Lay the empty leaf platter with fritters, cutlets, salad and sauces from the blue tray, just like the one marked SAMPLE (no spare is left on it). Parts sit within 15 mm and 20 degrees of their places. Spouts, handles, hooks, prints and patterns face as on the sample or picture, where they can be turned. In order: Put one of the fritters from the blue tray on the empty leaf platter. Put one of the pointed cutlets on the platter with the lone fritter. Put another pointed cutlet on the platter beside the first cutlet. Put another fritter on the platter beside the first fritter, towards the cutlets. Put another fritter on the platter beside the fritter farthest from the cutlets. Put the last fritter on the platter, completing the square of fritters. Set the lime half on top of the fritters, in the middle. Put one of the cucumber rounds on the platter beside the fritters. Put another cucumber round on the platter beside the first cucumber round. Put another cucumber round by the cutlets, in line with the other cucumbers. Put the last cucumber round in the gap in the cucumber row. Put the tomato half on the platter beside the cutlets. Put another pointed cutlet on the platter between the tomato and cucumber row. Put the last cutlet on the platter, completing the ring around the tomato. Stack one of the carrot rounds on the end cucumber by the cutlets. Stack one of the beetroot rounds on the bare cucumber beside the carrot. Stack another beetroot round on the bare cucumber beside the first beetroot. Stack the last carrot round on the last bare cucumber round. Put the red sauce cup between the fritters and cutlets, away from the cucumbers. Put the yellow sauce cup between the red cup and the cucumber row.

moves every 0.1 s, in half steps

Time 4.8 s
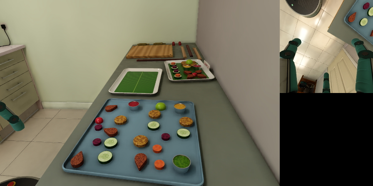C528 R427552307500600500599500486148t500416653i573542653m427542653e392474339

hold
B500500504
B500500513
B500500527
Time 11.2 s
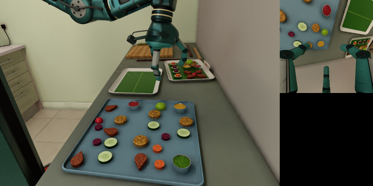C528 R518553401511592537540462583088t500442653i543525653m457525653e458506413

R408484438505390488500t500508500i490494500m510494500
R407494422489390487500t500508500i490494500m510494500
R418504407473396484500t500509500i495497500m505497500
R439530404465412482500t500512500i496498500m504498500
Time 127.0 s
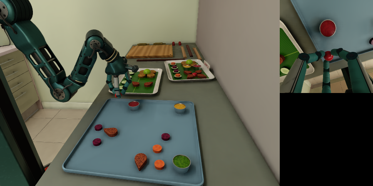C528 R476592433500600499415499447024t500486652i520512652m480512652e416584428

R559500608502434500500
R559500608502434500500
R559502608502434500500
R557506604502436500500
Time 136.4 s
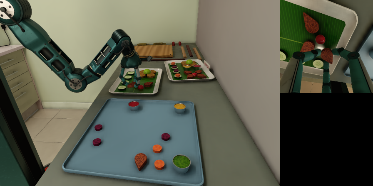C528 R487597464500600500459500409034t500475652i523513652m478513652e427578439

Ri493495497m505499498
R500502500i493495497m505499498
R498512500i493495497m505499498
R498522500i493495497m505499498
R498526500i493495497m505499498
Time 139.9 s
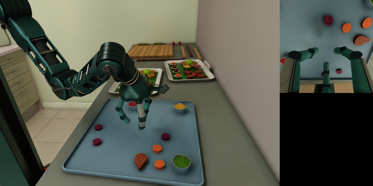C528 R494592374500600501433501426049t500466652i528516653m472516653e435565398

R510500373498504500500
R510504381498504500500
R507508401
R507512423498502498500
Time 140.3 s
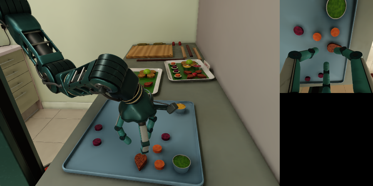C528 R496593351500600501432500427049t500467652i528516653m472516653e438552384

R505516454
R503514478
R502508494
hold
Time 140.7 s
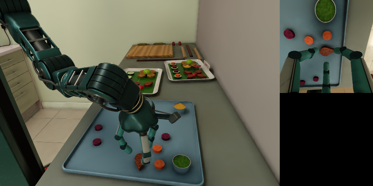C528 R497595346500600500431500427049t500467652i528516653m472516653e438547380

R500500500500500500500
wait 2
R500514502
R500528502
R500534502
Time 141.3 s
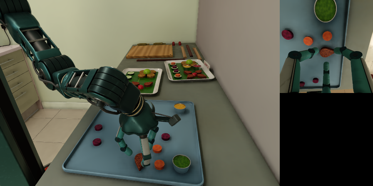C528 R497598346500600500431500428049t500467652i528516653m472516653e438547380

R500526500
R500520500
R500514500t500503500i497499500m503498500
R500508500t500505500i496497500m505497500
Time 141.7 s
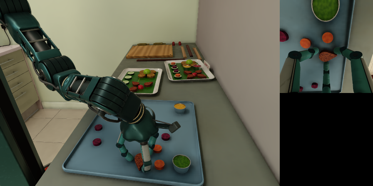C528 R497603346500600500431500427048t500467652i528516653m472516653e438548381

Rt500505500
Rt500505500i496497500m505497500
Rt500505500i496497500m505497500
Rt500505500i495497500m502499500
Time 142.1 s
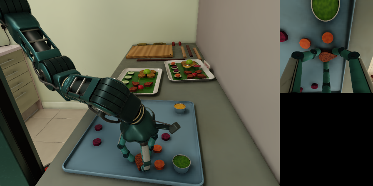C528 R497603346500600500431500427038t500473653i524514653m477513653e438548381

Rt500502499i497498498m504498498
Rt500505497i493496496m508495496
R500500500m509495496
R500490500i495497498
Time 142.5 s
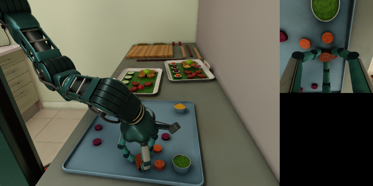C528 R497603346500600500431500427034t500475652i522513652m477513652e438548381

R500478502t500504499
R501462512m507496497
R502450530500498500500
R504454566500492500500
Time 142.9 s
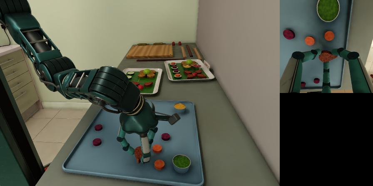C528 R497596349500600500431500427034t500475652i522513652m478513652e438549382

R507468600500488500500
R506484620500486502500
R506494626502486502500
R509498628502486500500
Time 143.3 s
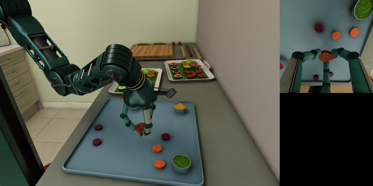C528 R498592371500600500439500421034t500475652i522513652m478513652e438560394

R509500628502486500500
R507500628500486500500
R507500628500484502500
R507500628502482502500
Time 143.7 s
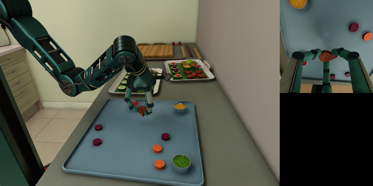C528 R500592398500600499447500415034t500475652i522513652m478513652e438567408

R509500628502480500500
R508502626502478500500
R509500628500474500500
R507500628500468500500
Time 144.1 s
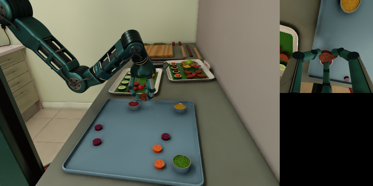C528 R501592424500600500461500408034t500475652i522513652m478513652e440569421

R507500628502464500500
R508502624502464500500
R508506616502466500500
R506514596502470500500
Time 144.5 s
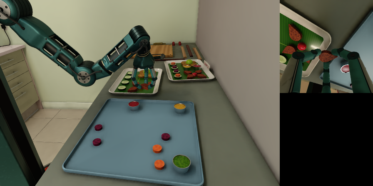C528 R502592450500600500486500401034t500475652i522513652m478513652e443568433

R505520572502476500500i495498499m507495497
R501520542500484500500i495499499m507495497
R501516520500492500500i495498498m507495497
R500510506i494498498m507495497
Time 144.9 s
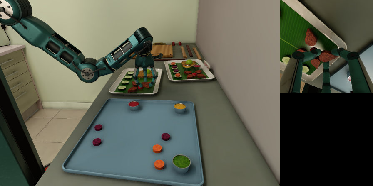C528 R503596461500600500498500400034t500475652i522513652m478513652e444567438

Ri495498498m507495497
Ri495499498m507495497
Ri495499498m507495497
R500502500i495499498m507495497
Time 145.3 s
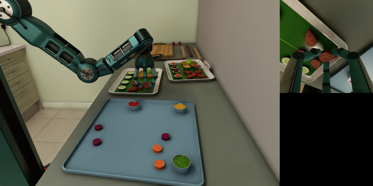C528 R503597461500600500498500400034t500475652i522513652m478513652e443567438

R502512498500496500500i495499499m507495497
R502522498500494500500i495499499m507495497
R502524498i495499499m507495497
R502522498500498500500i495499498m507495497
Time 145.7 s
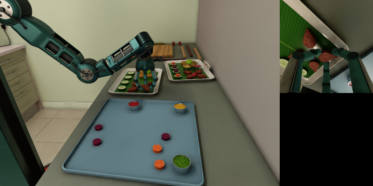C528 R503600460500600500501500400035t500475652i522513652m478513652e443568437

R502516500i495499498m507495497
R500512500t500503499i496499499m506496498
Rt500501500i499500500m502499500
Rt500499500i501500500m499500500
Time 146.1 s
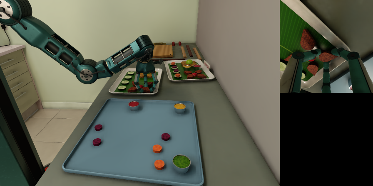C528 R503603460500600500502500400035t500474652i522513652m477513653e442568437

Rt500499500i501501500m499501500
Rt500498500i502501500m499501500
Rt500498500i502501500
hold
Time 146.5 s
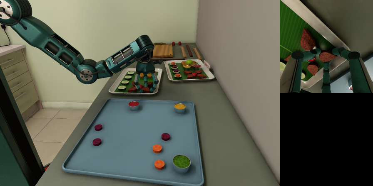C528 R504603460500600500502500400039t500472652i524514652m476514653e442568437

Rm499501500
Rt500499500
Ri501501500
Rt500499500
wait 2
R500490500
R500480498
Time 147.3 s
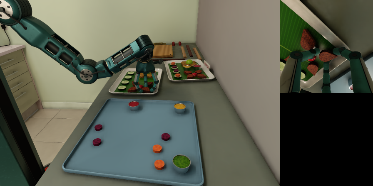C528 R503602460500600500501500400043t500470652i526515652m474515653e442568437

R501460490500502500500
R502448474500508500500t500502500i498499500m503499499
R504452436500522500500i497498499m504498498
R503470400500532500500t500505499i493496498m508496498
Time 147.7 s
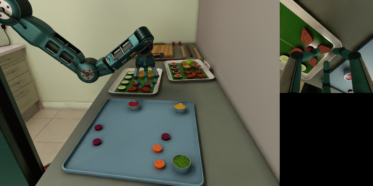C528 R504593454500600500495500400039t500472652i525514652m476514652e444566435

R504486375500536500500t500501500i500500501m500500501
R505496369500538500500t500503499i497498499m503498499
R507500367500538500500t500499501i501501501m497501501
R507500369500536500500
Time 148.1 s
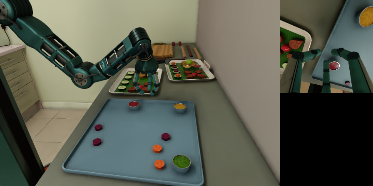C528 R505592428500600501468501405033t500474652i521512651m479512651e443567422

R505500369498534500500t500499501
R505500369498534500500
R507500369498536500500
R507500369500536500500
